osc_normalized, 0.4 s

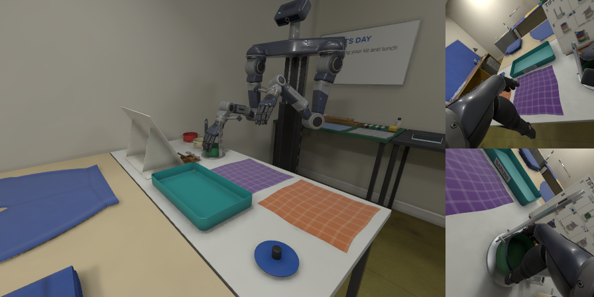R 468 -266 47, 1 -12 -99, 100 2 1, 96, tips 14 -9 124, 21 104 124, 4 104 126, -12 101 122, -28 99 105. L 411 -23 203, 17 0 -98, -98 0 -17, 96, tips 15 12 123, 21 -106 124, 4 -106 125, -13 -107 122, -28 -104 102. Base. Camera 1372 329 399, -81 -49 -32, -52 86 0

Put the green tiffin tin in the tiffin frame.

[0.000, 0.000, 0.000, 0.000, 0.000, 0.000, -1.00, 0.003, -0.077, -0.018, 0.004, 0.064, -0.015, -0.001, 0.073, -0.017, -0.002, 0.056, -0.013, -0.003, 0.044, -0.024, 0.000, 0.000, 0.000, 0.000, 0.000, 0.000, -1.00, 0.000, 0.000, 0.000, 0.000, 0.000, 0.000, 0.000, 0.000, 0.000, 0.000, 0.000, 0.000, 0.000, 0.000, 0.000, 0.000, 0.000, 0.000]
